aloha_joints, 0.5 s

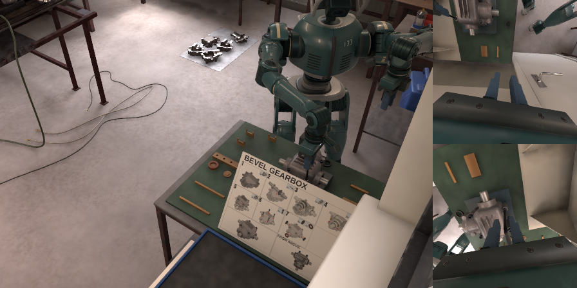R joints 102 12 -101 42 -76 94 -24, 620 -148 1078, -1 0 -100, 80 -60 -1, 21. L joints 124 14 -99 57 -62 107 -91, 523 99 1258, 0 0 -100, -70 71 0, 22. Torso joints 427. Base. Camera 1645 -454 2157, -72 -1 -69, 0 100 -1
[2.160, 0.241, -1.732, 0.987, -1.084, 1.868, -1.595, 0.20, 1.785, 0.217, -1.758, 0.738, -1.325, 1.641, -0.420, 0.19, 0.427, 0.000, 0.000, 0.000]

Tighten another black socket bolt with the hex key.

[2.160, 0.242, -1.732, 0.988, -1.084, 1.868, -1.595, 0.20, 1.825, 0.327, -1.749, 0.959, -1.317, 1.640, -0.314, 0.40, 0.427, 0.000, 0.000, 0.000]
